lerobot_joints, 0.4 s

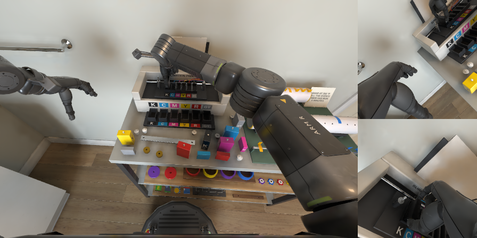R joints 87 -4 -84 49 50 -72 61, 649 57 143, 0 0 -100, 100 -6 0, 29, tips 15 16 124, 15 75 125, 6 45 63, -10 43 56, -22 41 51. L joints 42 74 -27 118 72 -75 22, 438 342 194, 0 0 -100, -97 25 0, 96, tips 15 12 123, 21 -106 124, 4 -106 125, -13 -107 122, -28 -104 102. Torso joints 316. Base. Head 0 50. Camera 81 3 561, 62 0 -78, 0 -100 0
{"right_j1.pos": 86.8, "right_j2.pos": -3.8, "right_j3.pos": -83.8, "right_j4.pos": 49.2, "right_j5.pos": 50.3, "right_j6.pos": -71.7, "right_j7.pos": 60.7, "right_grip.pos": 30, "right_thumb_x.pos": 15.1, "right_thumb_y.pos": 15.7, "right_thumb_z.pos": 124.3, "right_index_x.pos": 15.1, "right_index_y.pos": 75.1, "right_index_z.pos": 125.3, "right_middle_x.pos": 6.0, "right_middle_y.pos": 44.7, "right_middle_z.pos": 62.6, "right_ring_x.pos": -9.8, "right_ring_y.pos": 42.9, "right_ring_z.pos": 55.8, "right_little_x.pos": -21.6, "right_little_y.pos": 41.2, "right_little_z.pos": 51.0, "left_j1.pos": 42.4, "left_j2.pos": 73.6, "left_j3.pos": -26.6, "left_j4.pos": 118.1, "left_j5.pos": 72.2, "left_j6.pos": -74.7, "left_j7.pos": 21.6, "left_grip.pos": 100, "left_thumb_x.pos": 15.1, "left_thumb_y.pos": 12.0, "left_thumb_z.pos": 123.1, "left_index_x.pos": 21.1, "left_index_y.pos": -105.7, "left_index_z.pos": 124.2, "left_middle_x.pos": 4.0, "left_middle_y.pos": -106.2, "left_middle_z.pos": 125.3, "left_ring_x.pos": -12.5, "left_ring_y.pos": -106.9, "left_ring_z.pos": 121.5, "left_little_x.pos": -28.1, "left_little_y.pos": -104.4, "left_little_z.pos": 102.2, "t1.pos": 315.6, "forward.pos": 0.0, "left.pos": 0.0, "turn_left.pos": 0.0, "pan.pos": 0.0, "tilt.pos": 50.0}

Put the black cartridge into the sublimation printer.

{"right_j1.pos": 85.8, "right_j2.pos": -4.2, "right_j3.pos": -84.3, "right_j4.pos": 48.2, "right_j5.pos": 49.6, "right_j6.pos": -71.0, "right_j7.pos": 60.7, "right_grip.pos": 15, "right_thumb_x.pos": 16.2, "right_thumb_y.pos": 33.1, "right_thumb_z.pos": 121.4, "right_index_x.pos": 17.2, "right_index_y.pos": 57.8, "right_index_z.pos": 121.8, "right_middle_x.pos": 6.0, "right_middle_y.pos": 44.8, "right_middle_z.pos": 63.4, "right_ring_x.pos": -9.9, "right_ring_y.pos": 43.2, "right_ring_z.pos": 55.6, "right_little_x.pos": -20.9, "right_little_y.pos": 40.4, "right_little_z.pos": 51.6, "left_j1.pos": 42.5, "left_j2.pos": 73.4, "left_j3.pos": -26.7, "left_j4.pos": 117.9, "left_j5.pos": 72.2, "left_j6.pos": -74.8, "left_j7.pos": 21.5, "left_grip.pos": 100, "left_thumb_x.pos": 15.1, "left_thumb_y.pos": 12.0, "left_thumb_z.pos": 123.1, "left_index_x.pos": 21.1, "left_index_y.pos": -105.7, "left_index_z.pos": 124.2, "left_middle_x.pos": 4.0, "left_middle_y.pos": -106.2, "left_middle_z.pos": 125.3, "left_ring_x.pos": -12.5, "left_ring_y.pos": -106.9, "left_ring_z.pos": 121.5, "left_little_x.pos": -28.1, "left_little_y.pos": -104.4, "left_little_z.pos": 102.2, "t1.pos": 315.5, "forward.pos": 0.2, "left.pos": 0.0, "turn_left.pos": 0.0, "pan.pos": 0.0, "tilt.pos": 50.0}
